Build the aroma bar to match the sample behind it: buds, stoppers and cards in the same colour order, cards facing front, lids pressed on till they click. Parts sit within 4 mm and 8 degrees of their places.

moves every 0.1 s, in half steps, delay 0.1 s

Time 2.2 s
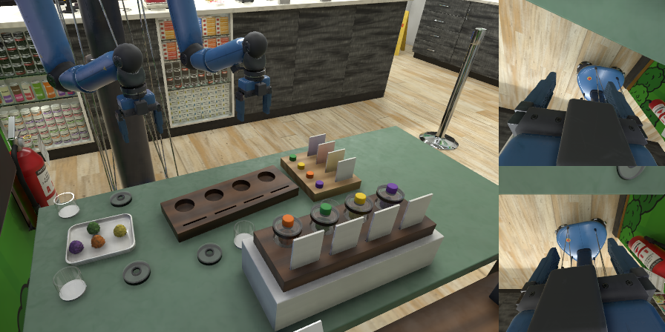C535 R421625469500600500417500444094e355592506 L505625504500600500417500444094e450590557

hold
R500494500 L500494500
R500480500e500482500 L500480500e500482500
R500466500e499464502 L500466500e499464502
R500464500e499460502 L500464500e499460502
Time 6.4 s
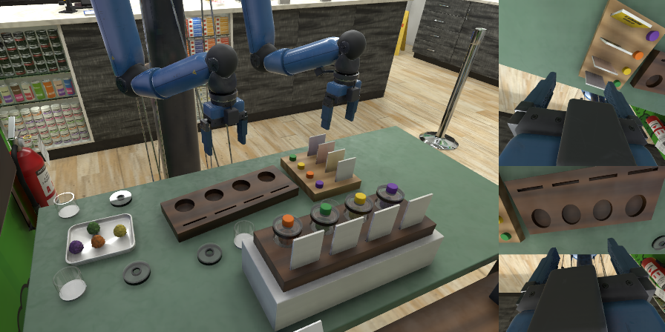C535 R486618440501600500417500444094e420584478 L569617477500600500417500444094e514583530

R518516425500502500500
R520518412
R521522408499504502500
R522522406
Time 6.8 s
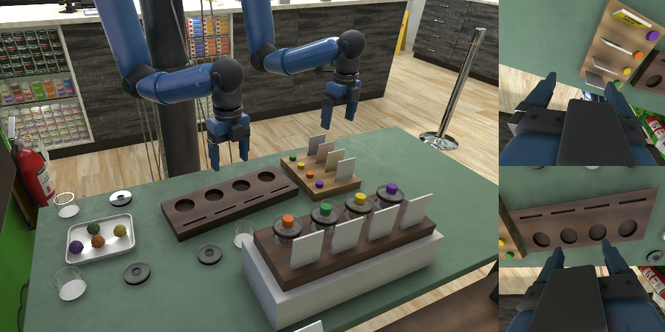C535 R489622424500600501416501445074e427583470 L569617477500600500417500444094e514583530

R522522403498502499500
R521524405498502499500
R520528409498504499500
R519530416
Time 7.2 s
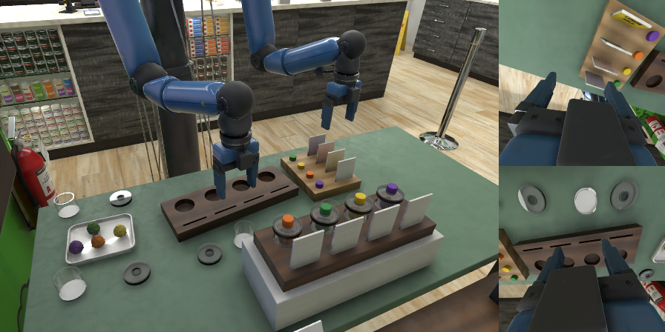C535 R494627403500600501415500447074e437577458 L569617477500600500417500444094e514583530

R518532428498502499500
R514534450
R508530471497502500500
R501518488
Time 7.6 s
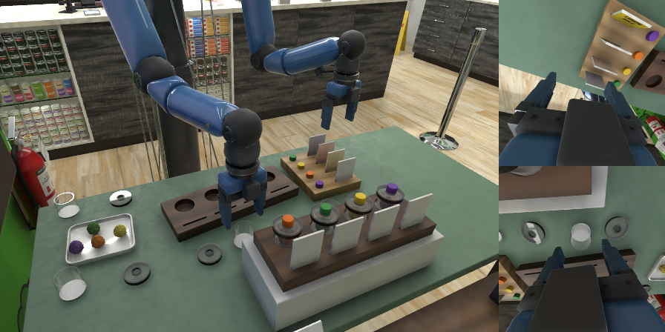C535 R498635387500600501414500449074e445569445 L569617477500600500417500444094e514583530

hold
hold
hold
R502516507
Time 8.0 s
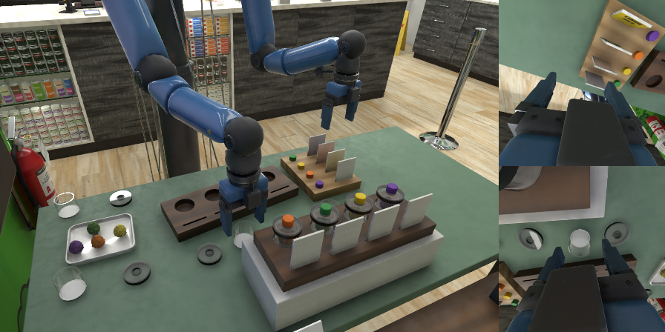C535 R498637386500600500414500449074e445569445 L569617477500600500417500444094e514583530

R504532511
R503536510
R502528504
R500514500
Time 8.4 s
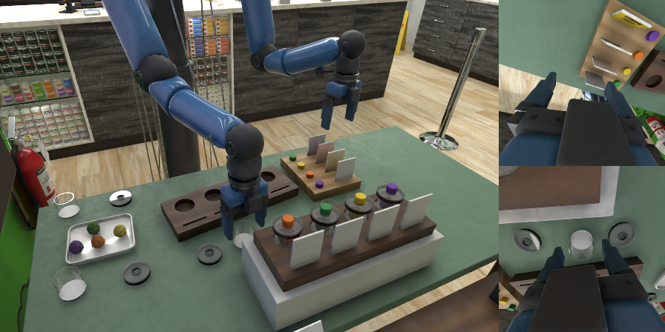C535 R499642388500600500414500449074e445569446 L569617477500600500417500444094e514583530

hold
R500500500
hold
R500500500500500500460
R500498500500500500460
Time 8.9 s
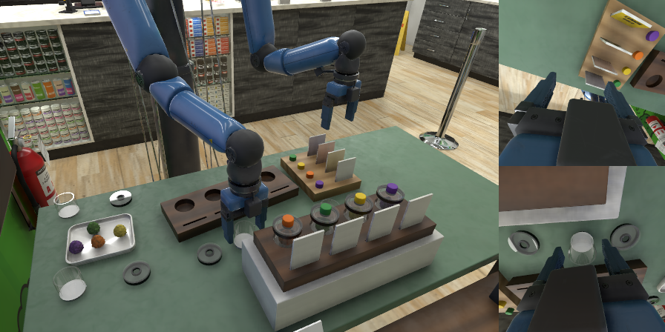C535 R499644388500600500414500449074e446569445 L569617477500600500417500444094e514583530

R500498500500500500460
R499500502
hold
R500500500500500500460
R500498500500500500490
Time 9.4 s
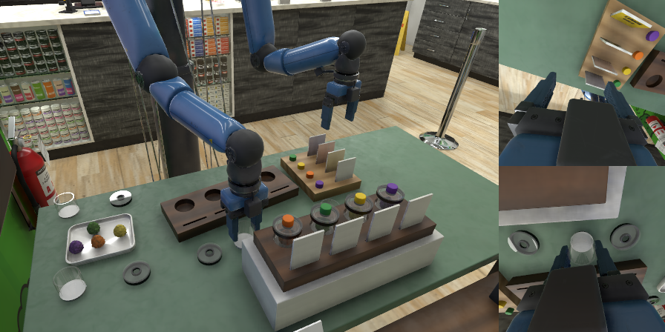C535 R499644388500600500414500449049e445569445 L569617477500600500417500444094e514583530

R500498500500500500490
R500496500500500500490
R500482503
R499466507
R497458523
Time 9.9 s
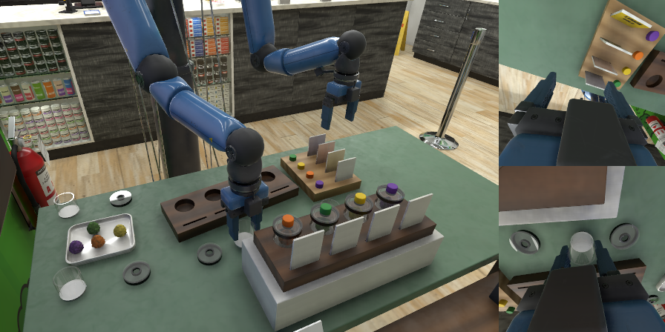C535 R499643388500600500414500449048e445569446 L569617477500600500417500444094e514583530

R498458542
R496464563
R495468582
R493476593
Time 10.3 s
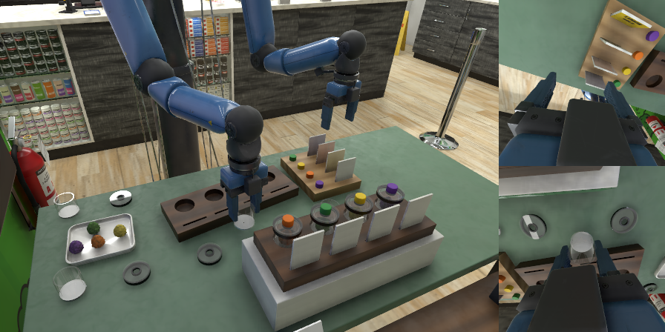C535 R498633399500600499414500449048e439576456 L569617477500600500417500444094e514583530

R492484598
R492490598
R492494595
R493502583
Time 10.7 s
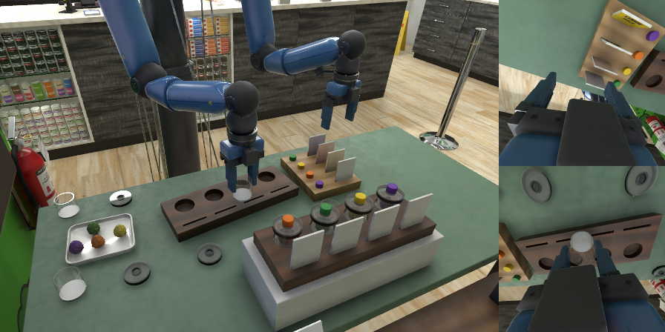C535 R497629419500600499414500449048e432581468 L569617477500600500417500444094e514583530

R494510569
R499518547
R499522527
R499516512
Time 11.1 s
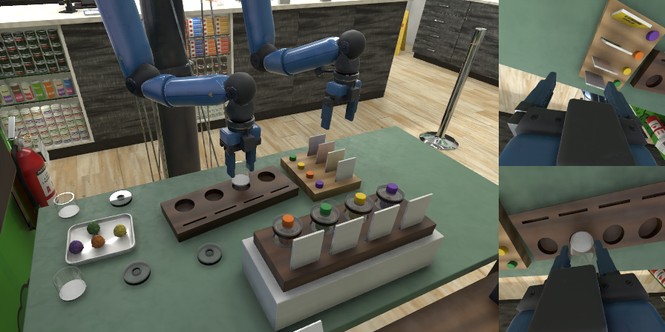C535 R496631432500600499414499449048e428583473 L569617477500600500417500444094e514583530

R500506503501500498500
hold
hold
R501502506
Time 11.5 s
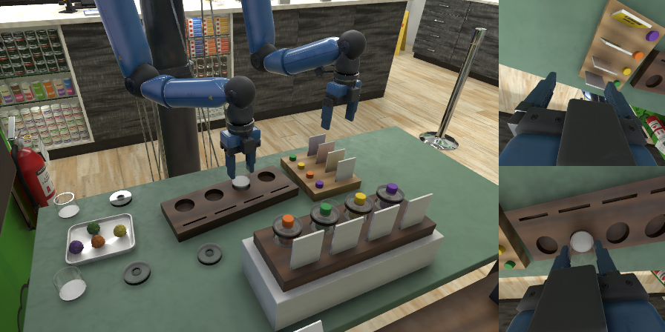C535 R496634433500600500414500449048e427583474 L569617477500600500417500444094e514583530

R501506508
R501510506
R502512501
R500518500
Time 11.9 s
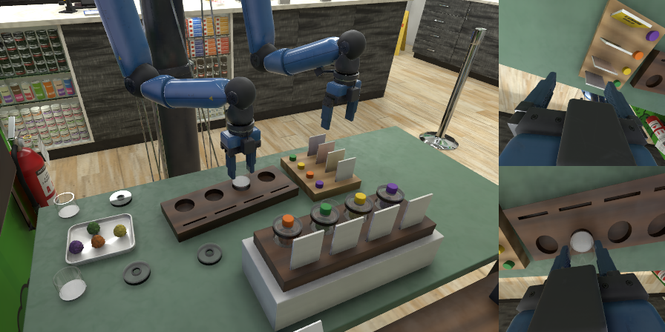C535 R496635435500600500414500449048e427583474 L569617477500600500417500444094e514583530

R500522500
R499522502
R500518500
R500510500
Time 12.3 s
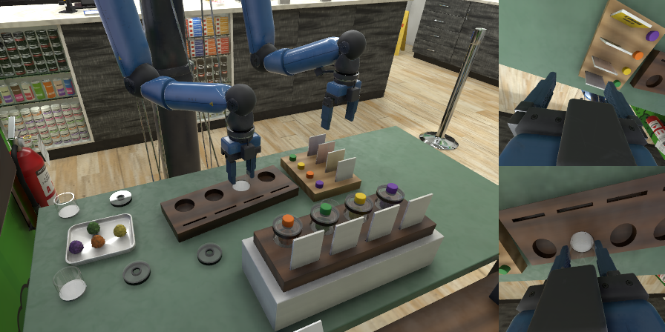C535 R496639435500600500414500449048e426583474 L569617477500600500417500444094e514583530

R500502500
hold
hold
R500500500500500500526
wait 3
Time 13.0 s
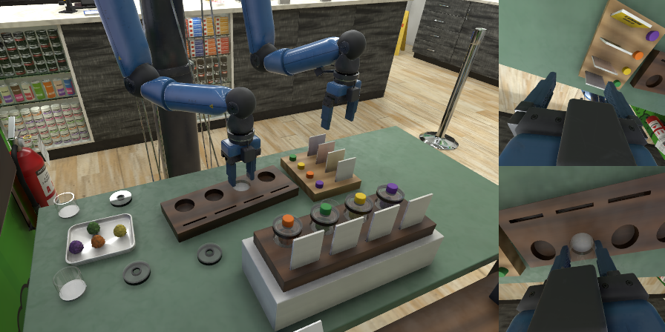C535 R496641435500600500414500449048e426583474 L569617477500600500417500444094e514583530

hold
hold
hold
hold
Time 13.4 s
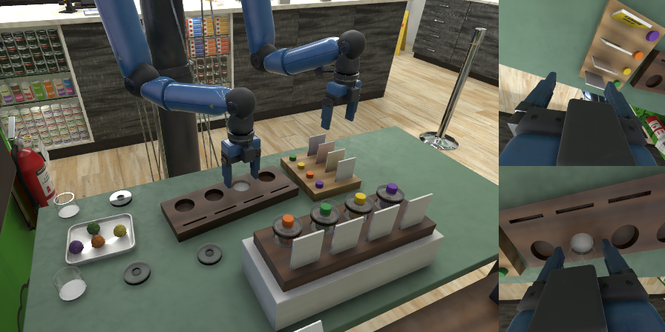C535 R496641435500600500414500449074e426583474 L569617477500600500417500444094e514583530

R500488500
R500470500
R492458497
R481456488
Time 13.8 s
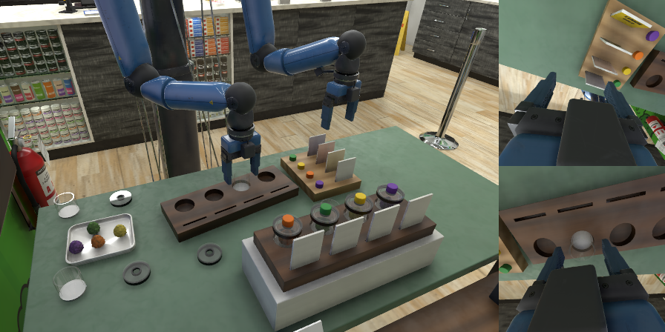C535 R496635434501600500414500449074e426583474 L569617477500600500417500444094e514583530

R464462472
R443470453
R428480439
R423490430
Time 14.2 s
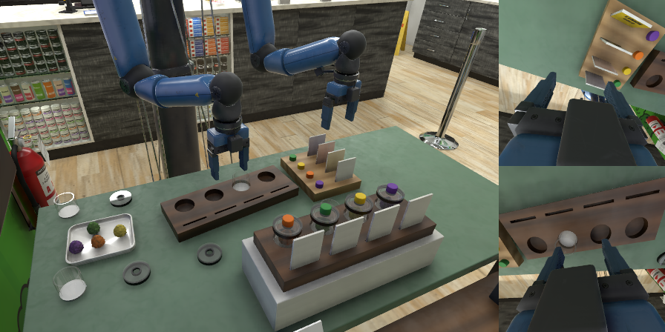C535 R484629425501600500414501449074e422584474 L569617477500600500417500444094e514583530

R421496426
R419500425
R421502423
R422502424
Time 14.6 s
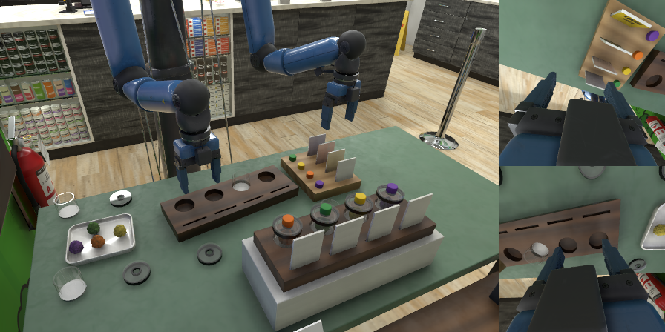C535 R467628408501600501414501449074e419584471 L569617477500600500417500444094e514583530

R422504424
R422504421
R422502421
R422502421
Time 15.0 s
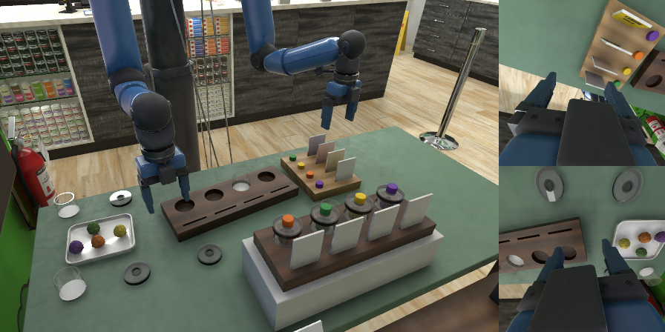C535 R452629394501600501414501449074e419583466 L569617477500600500417500444094e514583530

R422502421
R422502421
R422502421
R422502421
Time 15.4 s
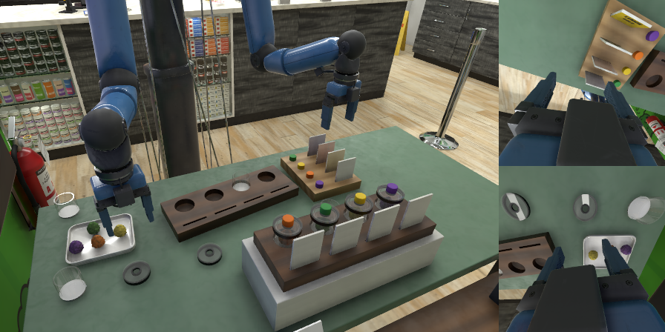C535 R433630375501600501414501449074e417579452 L569617477500600500417500444094e514583530

R422502421
R422502421
R427506428
R435514437
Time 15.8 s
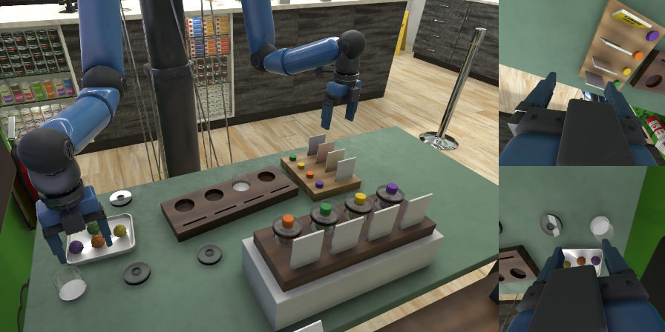C535 R418630360501600501414501449074e414575441 L569617477500600500417500444094e514583530

R451522452
R472530471
R488526486
R496512495
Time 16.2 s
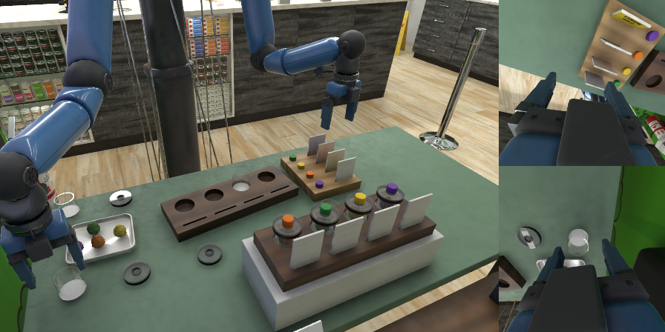C535 R409636351501600501414501449074e410568431 L569617477500600500417500444094e514583530

hold
hold
hold
R507500511
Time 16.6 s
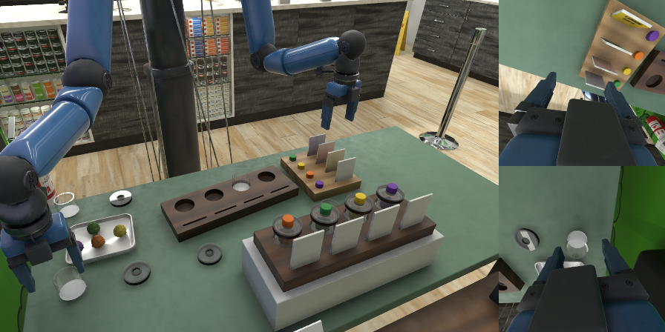C535 R409637351500600500414500449074e410568430 L569617477500600500417500444094e514583530

R512504517
R511516516
R507528508
R503532502
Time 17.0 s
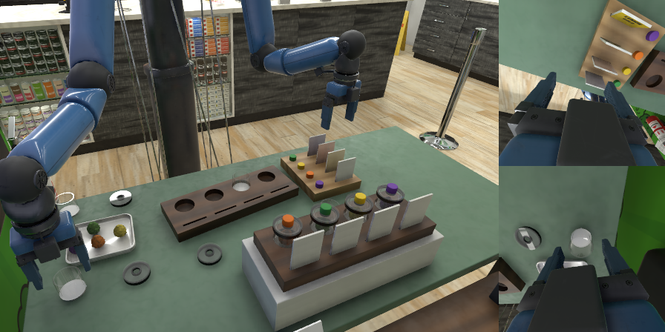C535 R410639353500600500414500450074e410570433 L569617477500600500417500444094e514583530

R500528500
R500516500
hold
R500500500
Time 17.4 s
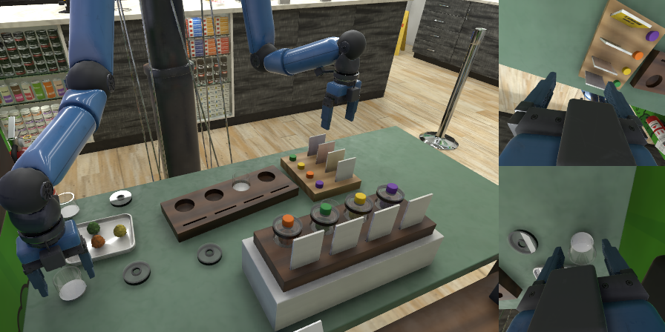C535 R411644353500600500414500449074e411569432 L569617477500600500417500444094e514583530

R499500502
hold
hold
R500500500500500500460
R500500500500500500460
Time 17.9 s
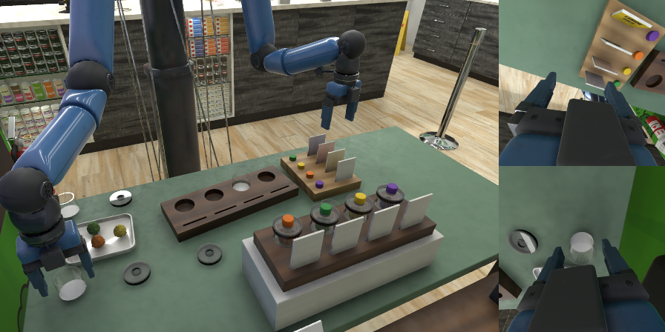C535 R411644353500600500414500449074e410569432 L569617477500600500417500444094e514583530

R500500500500500500460
R500498500500500500460
R500498500500500500460
R500498500500500500490
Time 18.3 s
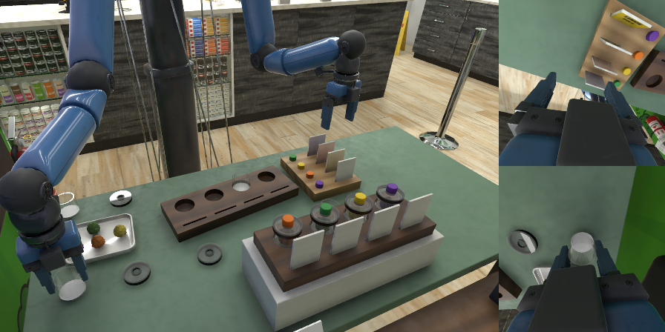C535 R411644353500600500414500449049e410569432 L569617477500600500417500444094e514583530

R500490503500500500490
R504474505500500500490
R512462517
R524460534
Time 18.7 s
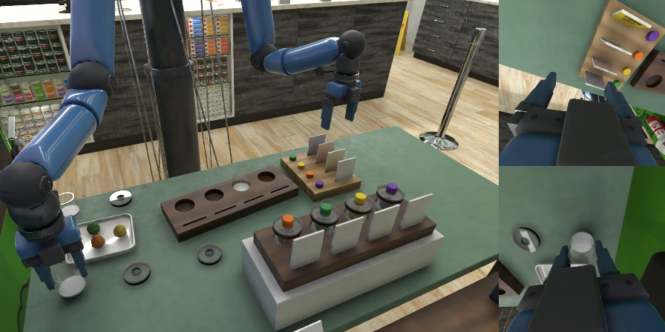C535 R412639355500600500414500449049e411571435 L569617477500600500417500444094e514583530

R540466556
R554470570
R564476578
R570482580
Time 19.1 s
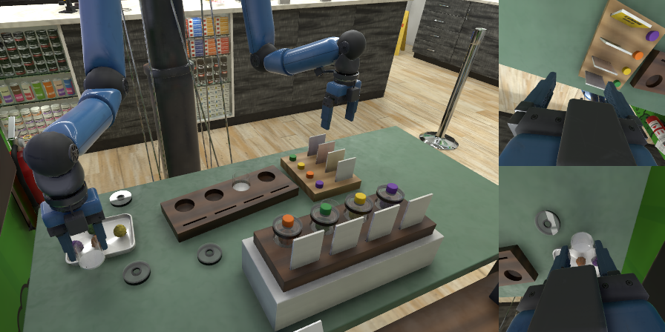C535 R421633367500600499414500449049e413576445 L569617477500600500417500444094e514583530

R570488580
R570490580
R570492580
R571494581
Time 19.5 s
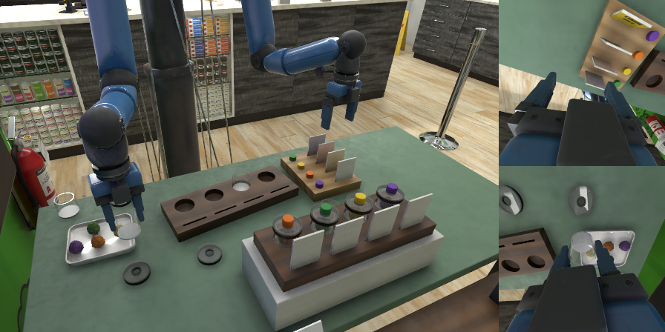C535 R436630384500600500414500449049e416582459 L569617477500600500417500444094e514583530

R570496582
R570496582
R565502579
R556508571
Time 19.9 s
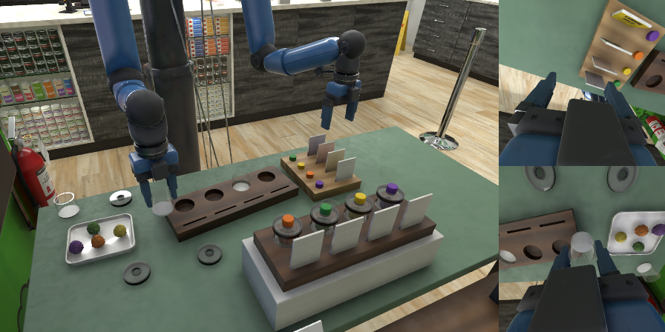C535 R451629402500600500414500449049e416584471 L569617477500600500417500444094e514583530

R543516556
R529524538
R514520521
R504510508
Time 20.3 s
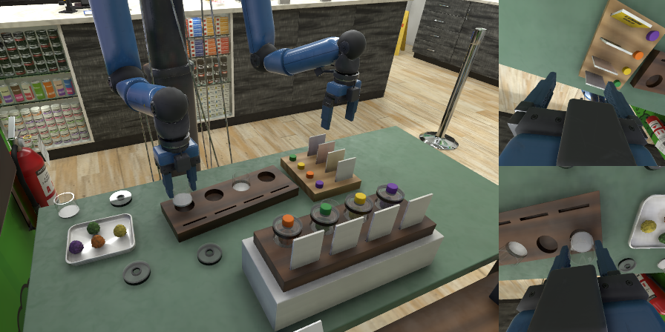C535 R459633412500600500414500450049e414585477 L569617477500600500417500444094e514583530

hold
R500500500
hold
R500504500
R500512500
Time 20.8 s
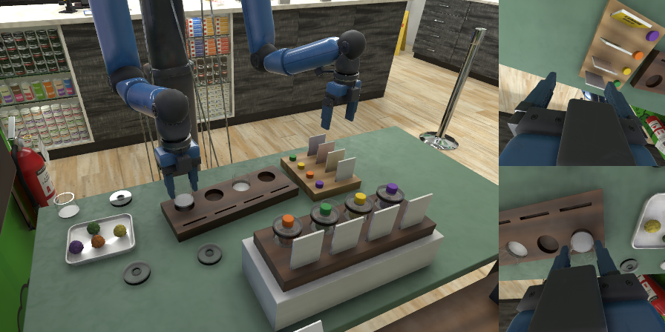C535 R459634413500600500414500450049e414585478 L569617477500600500417500444094e514583530

R500520500
R500524500
R500524500
R500520500
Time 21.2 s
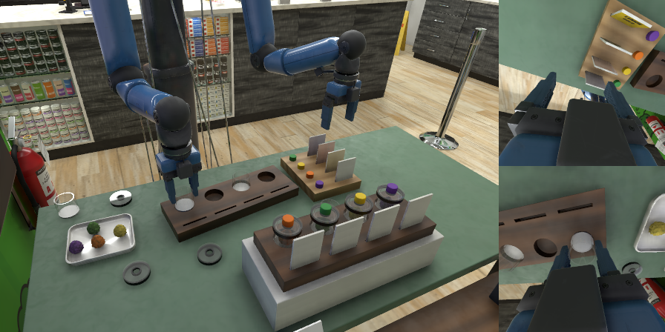C535 R459638413500600500414500449049e414585478 L569617477500600500417500444094e514583530

R500514500
R500506500
hold
hold
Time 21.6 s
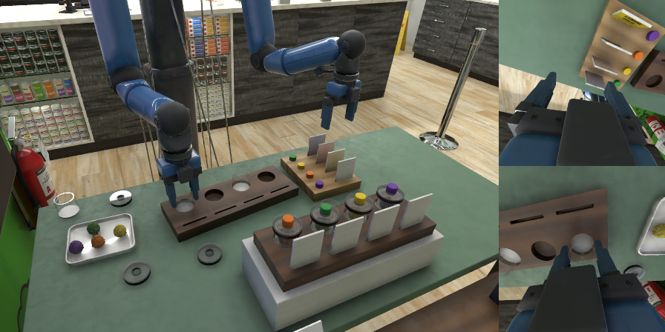C535 R460641413500600500414500449049e414585478 L569617477500600500417500444094e514583530

R500502500500500500525
hold
hold
hold
hold
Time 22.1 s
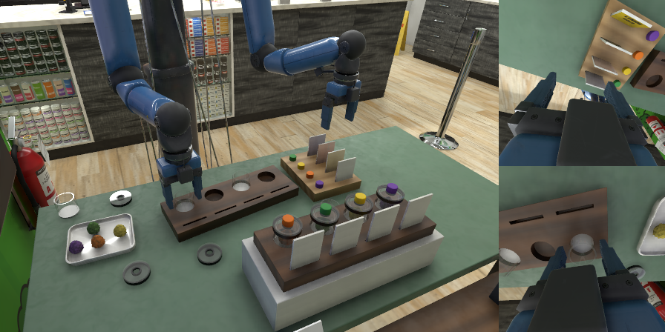C535 R460641413500600500414500449073e414585478 L569617477500600500417500444094e514583530

hold
R500488500
R500468500
R490456500
